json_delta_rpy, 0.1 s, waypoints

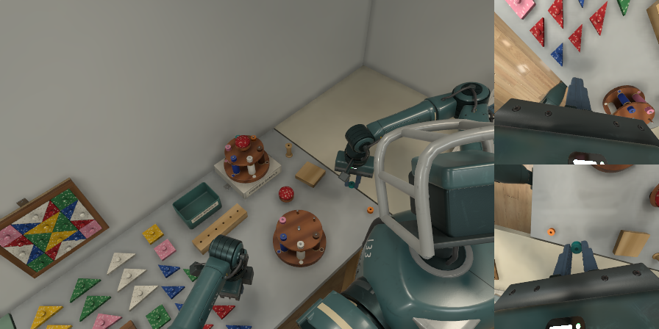R 370 -224 118, 1 -1 -100, 86 51 0, 19. L 330 262 161, 0 1 -100, 63 -78 -1, 0. Base. Camera -31 387 1089, 55 -33 -77, -63 -77 -12

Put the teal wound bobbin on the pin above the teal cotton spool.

{"right": {"position": {"x": 11.2, "y": 45.6, "z": 25.0}, "rotation": {"roll": 0.0, "pitch": 0.2, "yaw": -0.6}, "grip": 0.12}, "left": {"position": {"x": 0.6, "y": -0.6, "z": 0.3}, "rotation": {"roll": -0.2, "pitch": 0.3, "yaw": -0.2}}, "base": {"forward": 0.3, "left": -0.5, "turn_left": 0.0}}
